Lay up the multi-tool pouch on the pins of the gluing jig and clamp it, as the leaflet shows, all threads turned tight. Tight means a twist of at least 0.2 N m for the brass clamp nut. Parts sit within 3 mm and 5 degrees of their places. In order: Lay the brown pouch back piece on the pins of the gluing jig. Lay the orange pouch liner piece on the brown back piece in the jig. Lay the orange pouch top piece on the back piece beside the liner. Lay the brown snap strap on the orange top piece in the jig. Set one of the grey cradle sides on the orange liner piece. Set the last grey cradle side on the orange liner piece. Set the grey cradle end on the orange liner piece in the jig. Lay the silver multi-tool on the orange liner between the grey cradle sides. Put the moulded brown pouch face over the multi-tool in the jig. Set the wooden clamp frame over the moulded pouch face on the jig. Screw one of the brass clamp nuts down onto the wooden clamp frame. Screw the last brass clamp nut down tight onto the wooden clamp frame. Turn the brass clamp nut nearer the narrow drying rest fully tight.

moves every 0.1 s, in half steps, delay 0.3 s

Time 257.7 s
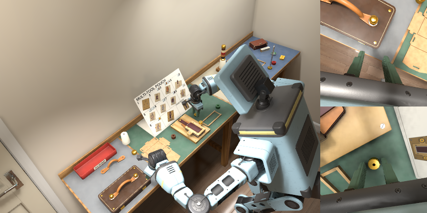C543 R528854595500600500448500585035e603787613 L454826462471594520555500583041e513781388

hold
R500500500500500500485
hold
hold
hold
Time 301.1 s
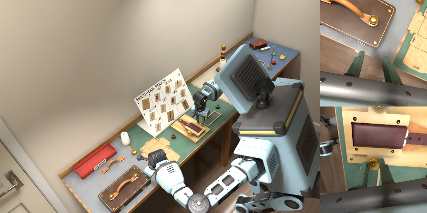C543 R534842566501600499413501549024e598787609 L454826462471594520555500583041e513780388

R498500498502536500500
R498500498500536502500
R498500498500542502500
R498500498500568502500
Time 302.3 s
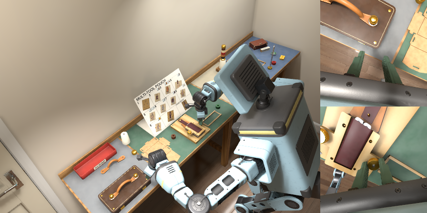C543 R534842566501600500504500600024e598789609 L454826462471594520555500583041e513781388

R498500498500536500500
R498500498500536500500
R498500498500536500500
R498500498500536500500
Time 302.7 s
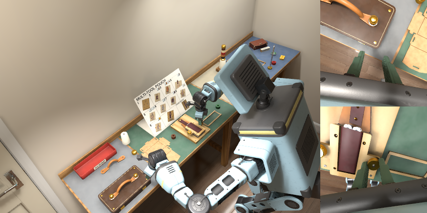C543 R534843566501600500534500594024e598790609 L454826462471594520555500583041e513781388

R498500498500536500500
R498500498502538500500
R498500498502538500500
R498500498500536500500
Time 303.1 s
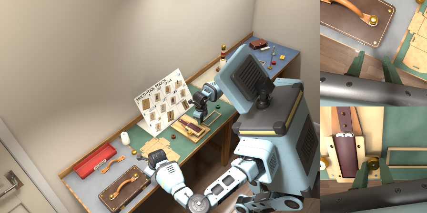C543 R534843566501600499557500582024e598791609 L454826462471594520555500583041e513781388

R498500498500536500500
R500500500500500500500
hold
hold
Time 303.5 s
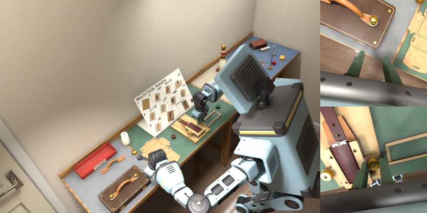C543 R534843566501600500575499566024e598792608 L454826462471594520555500583041e513781388

hold
hold
R500500500500506500500
R500500500500540500500
R500500500502578500500
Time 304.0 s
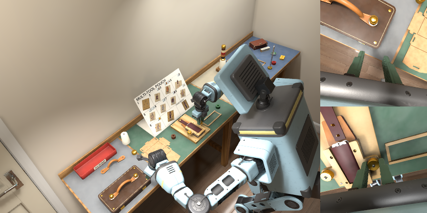C543 R534843566501600500573499568024e598792608 L454826462471594520555500583041e513781388

R500500500502596500500
R500500500500592500500
R500500500500558500500
hold
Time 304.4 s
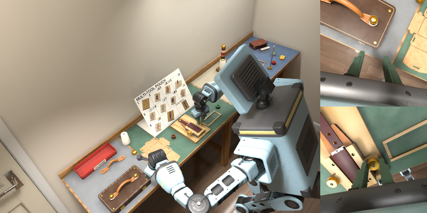C543 R534843566501600500593499536024e598794608 L454826462471594520555500583041e513781388

hold
hold
R500500500500502500521
hold
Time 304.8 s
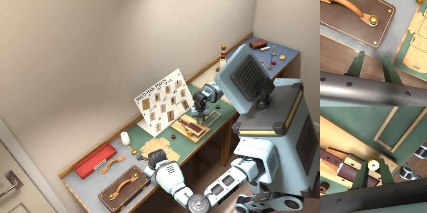C543 R533843566501600500600499503024e598795608 L454826462471594520555500583041e513781388

hold
hold
R500490500
R500470500
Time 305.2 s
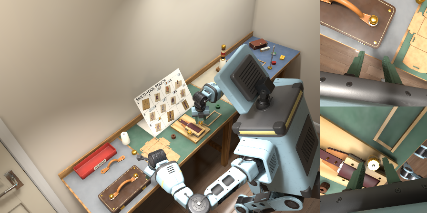C543 R533842566501600500600499502045e598795608 L454826462471594520555500583041e513781388

R506442501501500506500
R516420504506500519500
R537420513508500529500
R562436520510500535500
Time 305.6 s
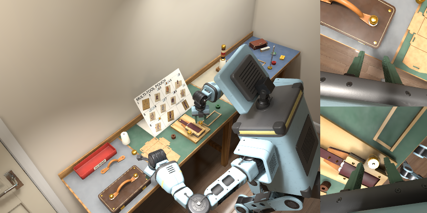C543 R534838566500600500600500502045e598792609 L454826462471594520555500583041e513781388

R568456521508500531500
R555472515503500521500
R531486508501498510500
R512496503
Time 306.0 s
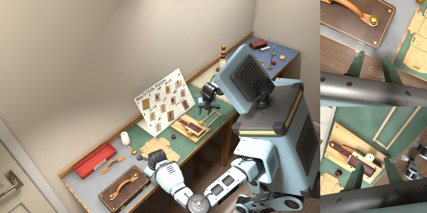C543 R543822569478597506597522502045e613788618 L454826462471594520555500583041e513781388

R502500500
hold
hold
hold
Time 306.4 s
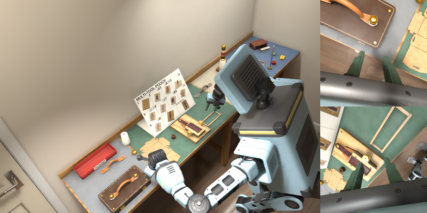C543 R549820571470595507595530503045e618787621 L454826462471594520555500583041e513781388

hold
hold
hold
hold
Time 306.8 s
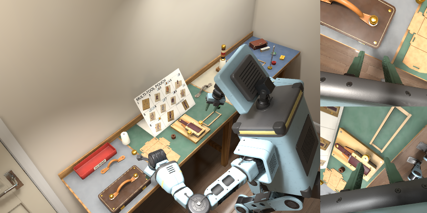C543 R549820571471595507596529503045e618787621 L454826462471594520555500583041e513781388

hold
hold
hold
hold
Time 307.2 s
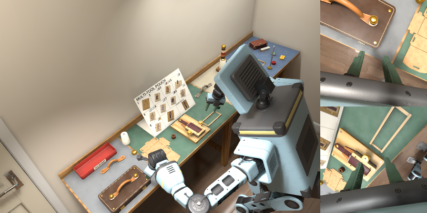C543 R549820571471595507596529503045e618787621 L454826462471594520555500583041e513781388

done
